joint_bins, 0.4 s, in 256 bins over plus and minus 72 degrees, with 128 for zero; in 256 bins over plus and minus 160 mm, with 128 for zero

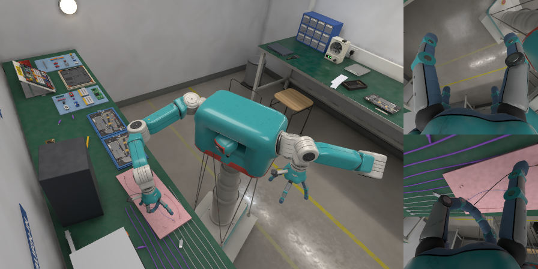R joints 75 37 -59 78 -92 86 44, 535 -118 107, -3 24 -97, -99 -15 -1, 0, tips 0 -4 111, 84 0 118, 0 5 111, -81 0 119. L joints 116 102 -75 130 -51 103 -33, 271 341 339, 0 0 -100, 0 -100 0, 126, tips 0 73 123, 73 0 123, 0 -73 123, -73 0 123. Torso joints 405. Base. Camera 1031 364 1181, -65 -37 -67, -55 84 7

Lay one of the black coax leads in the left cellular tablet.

125 149 136 147 138 135 131 0 128 128 128 129 128 128 128 128 128 127 128 128 128 128 128 128 128 128 128 255 128 128 128 128 128 128 128 128 128 128 128 128 128 128 128 128
